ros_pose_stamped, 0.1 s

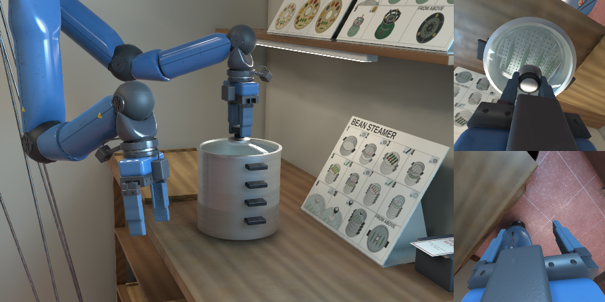R 251 -516 172, 9 -15 -98, -60 -80 7, 94. L 554 -155 259, 0 -1 -100, -21 98 0, 42. Base. Camera 40 -1585 559, 31 92 -23, 95 -32 1
right_pose: {position: {x: 0.2510, y: -0.5156, z: 0.1717}, orientation: {x: 0.946, y: -0.313, z: 0.065, w: 0.060}}
right_gripper: {position: 0.0940}
left_pose: {position: {x: 0.5539, y: -0.1552, z: 0.2592}, orientation: {x: 0.106, y: -0.994, z: 0.003, w: 0.001}}
left_gripper: {position: 0.0421}
base: {forward: 0.0000, left: 0.0000, turn_left: 0.000}

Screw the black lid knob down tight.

right_pose: {position: {x: 0.2508, y: -0.5156, z: 0.1713}, orientation: {x: 0.946, y: -0.313, z: 0.065, w: 0.060}}
left_pose: {position: {x: 0.5532, y: -0.1550, z: 0.2598}, orientation: {x: 0.106, y: -0.994, z: 0.003, w: 0.001}}
left_gripper: {position: 0.0802}
base: {forward: 0.0000, left: 0.0001, turn_left: 0.000}
